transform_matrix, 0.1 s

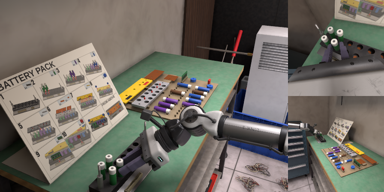R 763 401 56, 72 39 -57, 47 -88 0, 24. Base. Camera 503 918 557, 33 -83 -45, -93 -37 0
matrix: 0.510 0.468 0.722 0.763 0.266 -0.884 0.385 0.401 0.818 -0.004 -0.575 0.056; gripper: 0.024
base: 0.000 0.000 0.000

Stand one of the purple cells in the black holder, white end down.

matrix: 0.510 0.468 0.722 0.763 0.266 -0.884 0.385 0.401 0.818 -0.005 -0.575 0.059; gripper: 0.032
